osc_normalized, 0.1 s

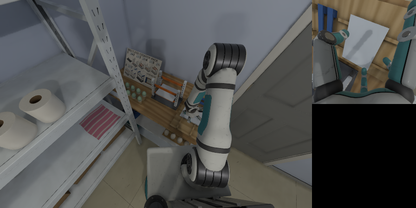R 481 -153 99, 23 -35 -91, -25 88 -40, 117, tips 0 -67 147, 113 -37 129, 39 53 147, -39 54 147, -113 -37 129. Base. Camera 14 182 952, 57 -3 -82, -6 -100 0

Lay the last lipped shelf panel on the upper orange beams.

[0.016, -0.022, 0.014, 0.033, -0.039, -0.224, -0.73, 0.000, -0.022, 0.000, 0.000, 0.000, 0.000, 0.013, 0.017, -0.003, -0.014, 0.016, 0.000, 0.000, 0.000, 0.000, 0.000, 0.000, 0.000]
